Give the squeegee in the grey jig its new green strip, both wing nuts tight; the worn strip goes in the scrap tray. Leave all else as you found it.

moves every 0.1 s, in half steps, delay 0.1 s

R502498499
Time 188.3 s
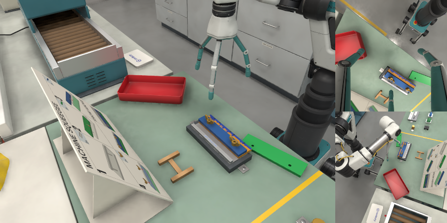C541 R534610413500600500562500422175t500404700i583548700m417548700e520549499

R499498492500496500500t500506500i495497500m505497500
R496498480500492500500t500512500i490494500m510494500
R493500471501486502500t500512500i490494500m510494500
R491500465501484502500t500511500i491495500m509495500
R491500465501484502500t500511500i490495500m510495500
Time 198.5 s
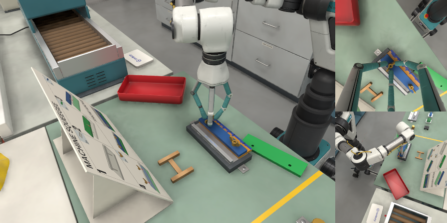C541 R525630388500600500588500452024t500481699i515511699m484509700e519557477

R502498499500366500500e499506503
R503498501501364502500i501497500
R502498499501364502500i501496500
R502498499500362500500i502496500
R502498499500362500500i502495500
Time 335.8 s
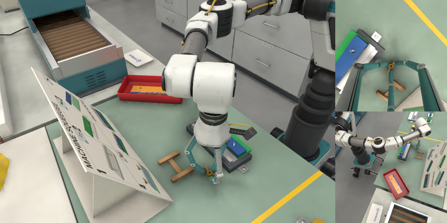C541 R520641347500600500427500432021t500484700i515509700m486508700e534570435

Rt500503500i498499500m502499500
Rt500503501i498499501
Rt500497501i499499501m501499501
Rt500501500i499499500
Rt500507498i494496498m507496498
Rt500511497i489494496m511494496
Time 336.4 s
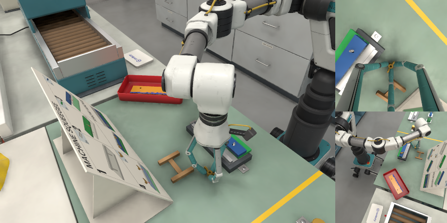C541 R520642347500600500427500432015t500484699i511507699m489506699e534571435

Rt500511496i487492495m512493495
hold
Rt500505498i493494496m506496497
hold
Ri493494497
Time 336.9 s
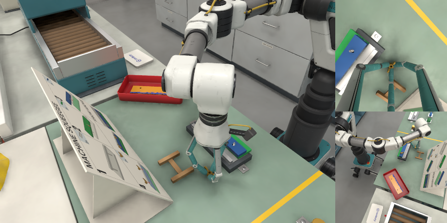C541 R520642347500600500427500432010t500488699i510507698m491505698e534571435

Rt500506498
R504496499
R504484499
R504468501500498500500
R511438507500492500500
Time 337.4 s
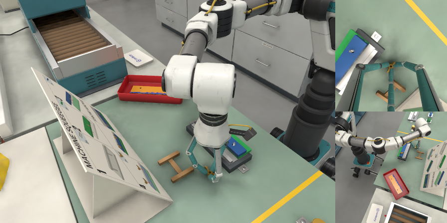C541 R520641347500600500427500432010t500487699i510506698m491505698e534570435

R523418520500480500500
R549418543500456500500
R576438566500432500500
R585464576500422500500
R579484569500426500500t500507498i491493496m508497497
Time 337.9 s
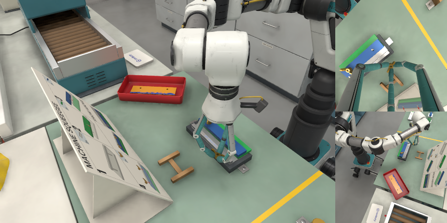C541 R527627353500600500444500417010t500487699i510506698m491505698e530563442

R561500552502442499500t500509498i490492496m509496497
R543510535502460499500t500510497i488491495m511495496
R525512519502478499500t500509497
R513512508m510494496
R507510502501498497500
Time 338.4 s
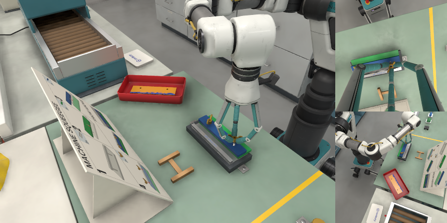C541 R539627364499600500482499402010t500488699i510506698m492506698e525564452

R504508501
hold
hold
hold
R502498499
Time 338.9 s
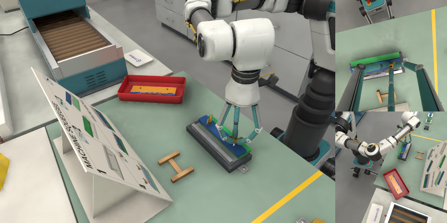C541 R539628364501600500482500402010t500488699i510506698m492505698e525565452

hold
R501500502
R501502502
hold
R502502499
R504502499
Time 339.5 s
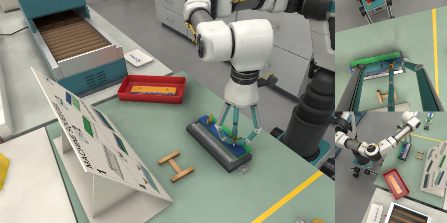C541 R539629364501600500482500402010t500488699i510506698m492505698e525565452

R504502499
R502502499
R502502499
R503502501
R503502501
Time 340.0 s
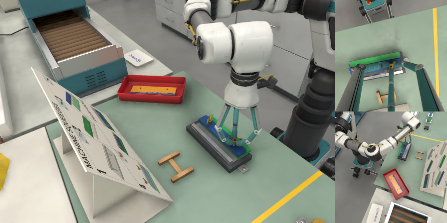C541 R539630364501600500482500402010t500488699i510506698m492505698e525566452

R504502501
R504502501
R502502499
hold
R502498499t500508497i489492495m509496497
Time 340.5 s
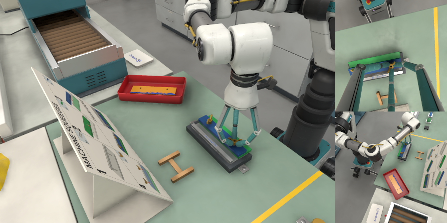C541 R539631364501600500482500402010t500488699i510506698m492506698e525566452

Rt501509497i488491495m510495497
hold
Rm510495496
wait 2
R504498501501504502500
R504498501501522502500
R504498501500548500500
R503498501500588500500
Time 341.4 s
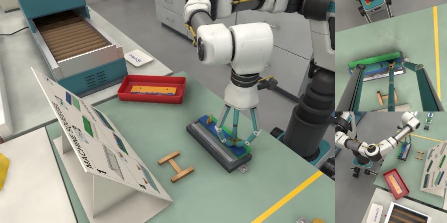C541 R539631364500600500475500403010t500488699i510506698m492506698e525566452

R503498501500620500500
R503498501500640500500t501507498i488496496m506492497
R503498501500646500500t501505498i489498496m501491498
R503498501500648500500t501505498i489499496
R503498501500648500500t501506498m501491498
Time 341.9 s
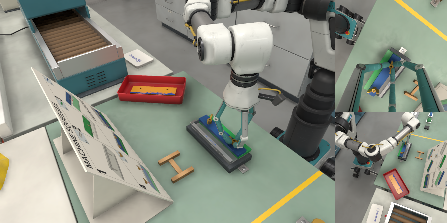C541 R539631365501600500407500462010t500487699i510505698m493508698e525566452

R503498501500648500500t501507498i490497497m503491498
R504498501500648500500t501505499i495497499m502494499
R504498501500648500500t500502500i499499500m501498500e500492500
R504498501501648502500t500500499i501500500m500501500
R504498499501648502500t500499500i502501500m499501500
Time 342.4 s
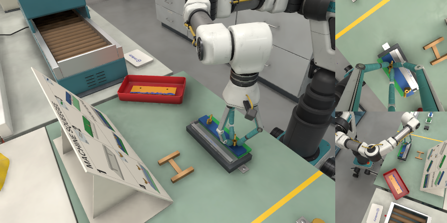C541 R539631365500600500425501567011t500486699i509506698m493508699e525565453

R506498498500648500500t500498500i502501500m497500500
R506498498500648500500t500498500i503502500m496499500
R504498499500646500500m496499500
R504496499500646500500
R503496497500646500500m496498500
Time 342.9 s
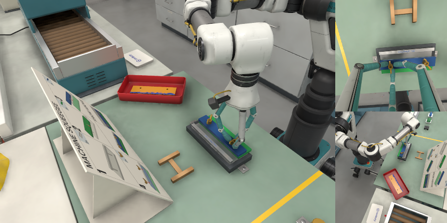C541 R539631365500600500516500599017t500484699i512508698m492511698e525564452

R503496497501648502500
R503496497501648502500m497498500
R504496499500648500500m497497500
R502496499500646500500
R502496499500646500500m497496501e501490502
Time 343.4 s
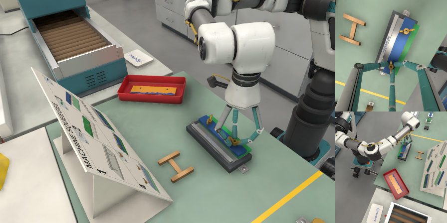C541 R539630364500600500595500530018t500483699i512509698m490511698e525563452

R502494499500646500500
R502494499500648500500
R500494500500646500500m497496500
R500496500500632500500
R501496502500610500500m498496499
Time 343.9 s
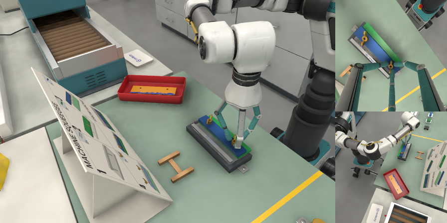C541 R540630364500600500570500428018t500483699i512509698m489510699e525561452

R501496502500570500500
hold
hold
hold
hold
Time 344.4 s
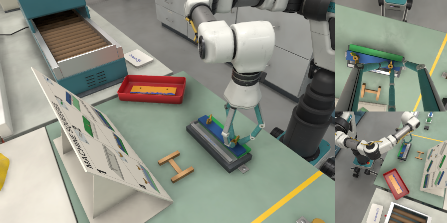C541 R539630364500600500526500403019t500483699i512509698m488510698e525560452

R503480501500478500500m499495500
R503466501500450500500
R503466501500412500500m500495499
R503482501501384502500m501496499
R502494499501368502500m499501500
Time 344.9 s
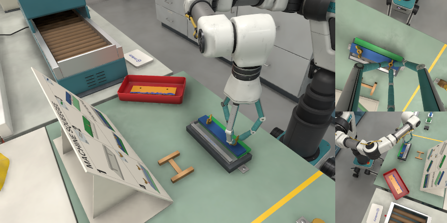C541 R539625365500600500557500418017t500483699i512509698m487506698e525559452

R502498499500360500500t500499501i502500501m498504501
R504498499500358500500i503500501m497504501
R503498501500358500500t500499500i503501501
R503498501501358502500t500499500m498501501
R503498501501358502500
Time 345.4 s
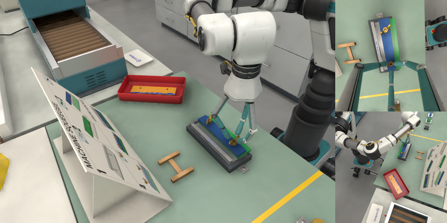C541 R539625365500600500600500498022t500482700i515509699m485509699e525561452

R503498501500358500500e500502500
R502498499500360500500
R502498499500360500500
R503498501500358500500
R503498501500358500500
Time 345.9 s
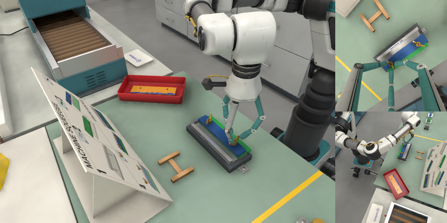C541 R539625365500600500550500587024t500482700i516509699m484510700e525561452

R503498501500358500500
R502498499500358500500
R504498499500358500500
R502498499500358500500
R503498501500358500500
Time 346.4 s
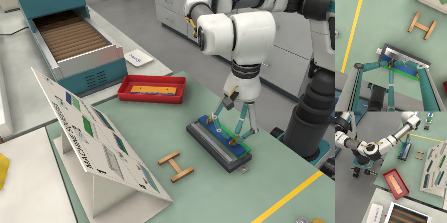C541 R539625365500600500439500579024t500482700i516509699m484510700e525563452

R503498501500358500500
R503498501500360500500
R502496499500360500500
R502496499500358500500
R502498499500358500500
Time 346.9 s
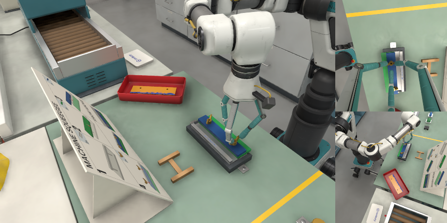C541 R539625365500600500400500495024t500482700i516509699m484510700e525564452

R503500501500360500500
R503498501500374500500
R503500501500394500500
R504514499500430500500
R504528499500468500500
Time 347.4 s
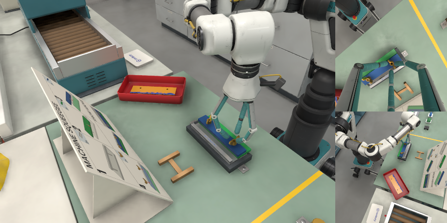C541 R539626365500600500455500411024t500482700i516509699m484510700e525565452

R505526496500512500500
R507514496500548500500e501502497
R507502496500586500500
R506498498500616500500
R504498499500634500500
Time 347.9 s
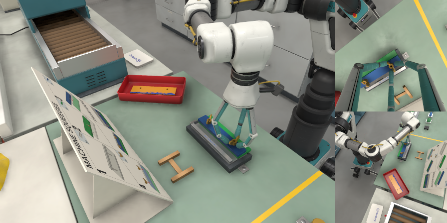C541 R539630365500600500434500425024t500481700i516509699m484510700e525566452

R504498499500640500500
R504498499500642500500
R504498499500642500500
R502498499500642500500
R502498499501642502500
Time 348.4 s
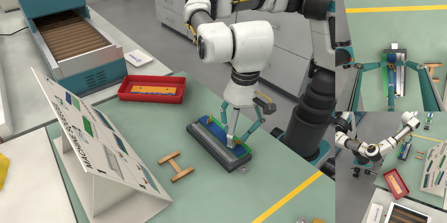C541 R539630365501600500402501521024t500481700i516509699m484510700e525566452

R502498499501642502500
R502498499501642502500
R502498499500642500500
R502498499500642500500e499494503
R502498499500642500500
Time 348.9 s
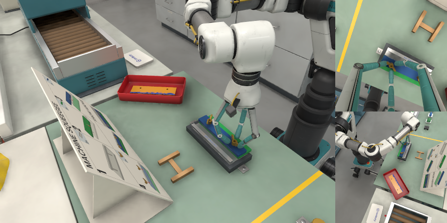C541 R540630364500600500471500596025t500481700i516509699m484510700e525566452

R500498500501642502500
R503498501500640500500
R503498501500640500500
R503498501500642500500t500501499
R503498501500642500500
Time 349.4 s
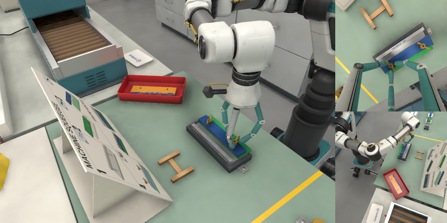C541 R539630364500600500570500572025t500481700i516509699m484510700e525564452

R503498501500642500500
R503498501500642500500
R503498501500642500500t500501500
R502498499502642499500
R504498499502642499500e503492497
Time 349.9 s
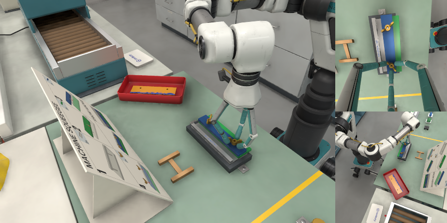C541 R539630364500600500596500473024t500481699i516509699m484510700e525564452

R504498501500640500500
R504496501500626500500
R504498501500606500500
R504498499500570500500t500502500
hold
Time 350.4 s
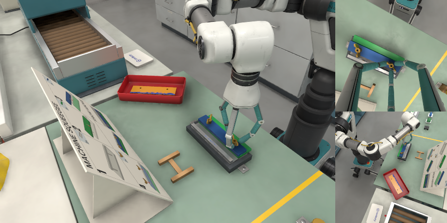C541 R539630365500600500541500409025t500481699i516509699m484510700e525562452

hold
Rt500502500
hold
R504494501500496500500
R504480501500478500500
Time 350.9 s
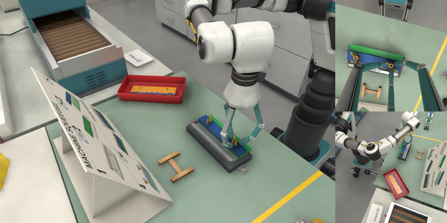C541 R539630364500600500526500404025t500481700i516509699m484510700e525562452

R504468499500452500500
R504468499500416500500t500502499
R504482499500388500500
R503494501500372500500t500499500
R503498501501366502500
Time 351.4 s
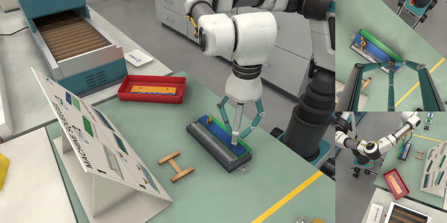C541 R539626364500600500578500438023t500483699i516509699m484510700e525561452

R503498501501364502500
R504498501501362502500
R504498499500362500500
R504498499500362500500
R502498499500364500500
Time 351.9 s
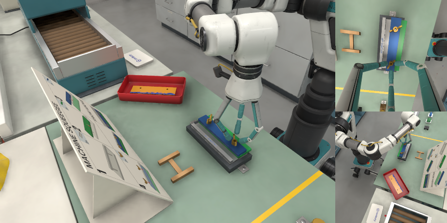C541 R540625364500600500597500526024t500482699i516509699m484510700e525562452

R503498501500364500500
R504498501500364500500
R504498501500364500500
R504498499500362500500
R504496499500362500500
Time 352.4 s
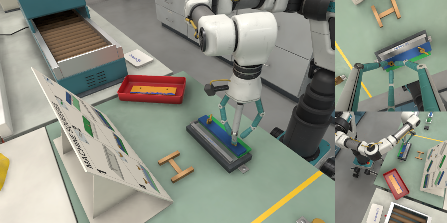C541 R540626365500600500528500596024t500482699i516509699m484510700e525563452

R502496499500362500500
R503498501498364501500
R504498501498364501500
R504498501500364500500
R504498499500362500500e501498497
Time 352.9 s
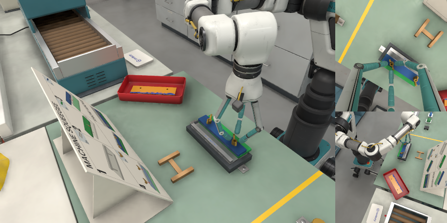C541 R540625365500600500424501565024t500482699i516509699m484510700e525565452

R504498499500362500500
R502498499500364500500
R503498501500364500500
R504498499500364500500
R504498499500366500500
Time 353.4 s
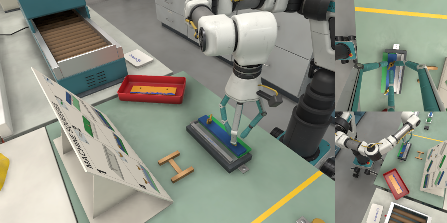C541 R540625364501600500402501478024t500482699i516509699m484510700e525564452

R504498499500376500500
R503502501500394500500
R503514501500430500500
R503528501500470500500
R500526500500512500500
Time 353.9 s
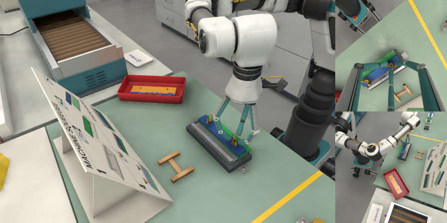C541 R540628365501600500447501415024t500482699i516509699m484510700e525566452

R497514499500548500500
R498502501501584502500
R500498500501612502500
R502498499501630502500
R502498499500636500500
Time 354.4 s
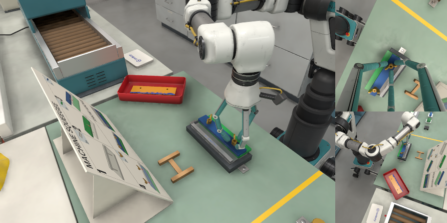C541 R539630364500600500408500462025t500482699i518507699m484510700e525567452

R503498501500636500500i498503500
R501498502500636500500
R501498502500638500500i497503500
R503498501500638500500i497503500e499494503
R503498501501638502500i496504500
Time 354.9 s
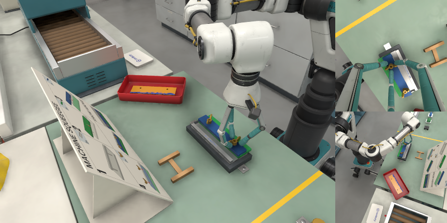C541 R539630364501600500414501552025t500482699i518508700m484510700e525567452

R504498501501636502500
R504498499501636502500
R504498501500636500500
R504498501500638500500
R504498501500638500500i496502499
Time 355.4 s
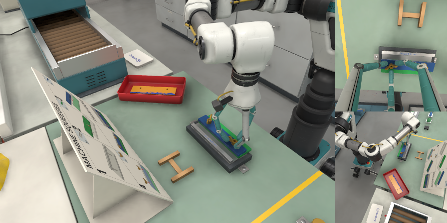C541 R539630364500600500500500600025t500482699i517510700m484510700e525566452

R504498499500638500500
R504498499500636500500
R504498499500636500500
R504498499501636502500
R504498499501638502500i495501499
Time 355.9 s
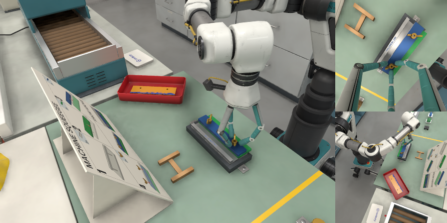C541 R539630365500600500591500542025t500482699i517510700m484510700e525566452

R506498498500638500500
R504498499500638500500
R504498499500636500500i495500499
R504498499500636500500
R503498497500634500500e501492502
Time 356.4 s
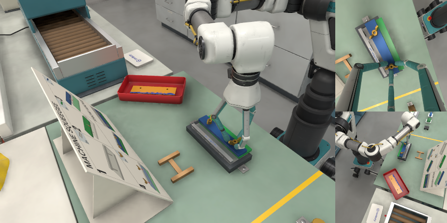C541 R539630365500600500582500443025t500482699i517510700m484510700e525565452

R501498497500624500500
R501498497500606500500i495500499
R502498499500570500500
hold
hold
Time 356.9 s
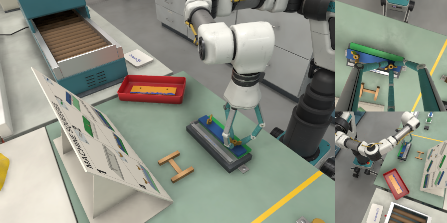C541 R540630365501600500529500404024t500482699i515509699m484510700e525564452

hold
hold
R500482500501478502500i496500499
R500466500501450502500
R501466497500410500500i497500500
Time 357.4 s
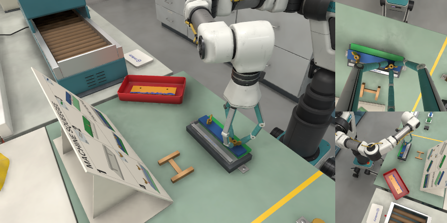C541 R539628365500600500538500407023t500482699i514509699m484510700e525563452

R504480499500380500500
R504496499500362500500i502500501
R502498499500354500500i503500500
R502498499500352500500i503500500
R502498499500352500500
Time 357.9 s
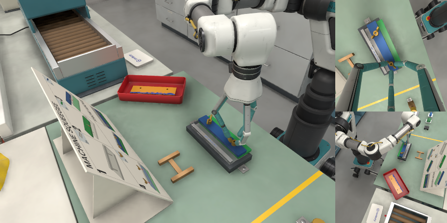C541 R539626364500600500596500470023t500482699i515509699m484510700e525563452

R504498501500352500500
R504498501500352500500
R504498501500352500500
R502498499498352501500
R502498499498350501500
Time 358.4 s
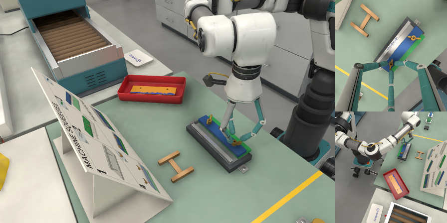C541 R539626364500600500560500580024t500482699i516509699m484510700e525564451

R502498499498350501500
R502498499501352502500
R502498499501352502500
R502498499500352500500
R502498499500352500500
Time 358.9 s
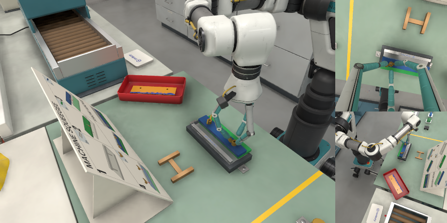C541 R539626364500600500453500588024t500482699i516509699m484510700e525565451

R502498499500352500500
R504496499500352500500
R504496499500352500500
R504498499500352500500
R502498499500350500500
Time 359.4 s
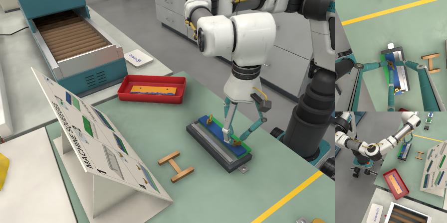C541 R539626364500600500400500508024t500482699i516509699m484510700e525566451

R502498499500354500500
R502498499500368500500
R502502499500390500500
R504516499500430500500
R504528501500470500500
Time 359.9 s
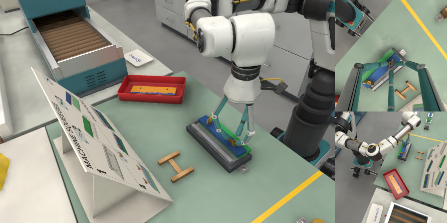C541 R539626364501600500442500419024t500482699i516509699m484510700e525567451

R505526503500512500500
R504514505500548500500
R505502503501588502500e498496507
R505498503501620502500
R504498501500640500500m499498500
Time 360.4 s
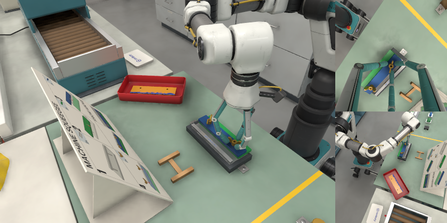C541 R539630364500600500420500440024t500482699i516509699m485512700e525568452

R504498501500646500500m499496500
R503498501500648500500
R504498501500648500500m499495499
R504498501500648500500m499495499
R504498501500648500500m499494499
